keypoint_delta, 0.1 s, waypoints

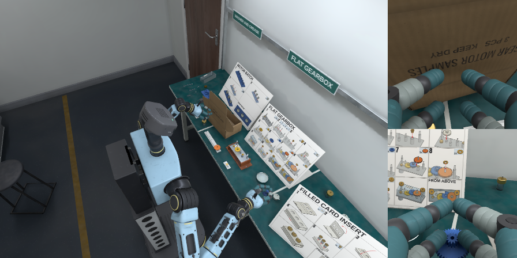R 322 1103 511, 80 25 55, 57 -1 -82, 0, tips 19 -7 130, 19 8 131, -19 13 131, -19 -14 131. L 47 1108 1064, 78 60 20, 26 -1 -97, 16, tips 19 16 131, 19 -16 131, -19 -16 131, -19 16 131. Base. Camera 1259, -3 76 64, 100 4 0

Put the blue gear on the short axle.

R500501492497498504503498496t500500500i500500499m500497499r500503499 L500496491499500506501500498i500501500m500500500r500500500 B499499500
